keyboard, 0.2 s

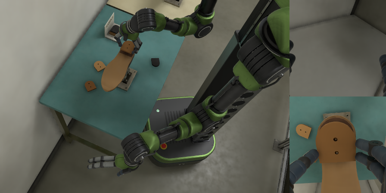R 36 1039 773, 1 100 1, 93 0 -37, 55, tips 0 -38 145, 12 34 146, -12 34 146. L -31 1075 209, -67 74 -10, 75 65 -12, 126, tips 0 75 145, 12 -74 147, -12 -74 147. Base. Camera 1293, 10 89 44, 99 -11 0

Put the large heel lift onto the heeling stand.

R> d1 f5 x15
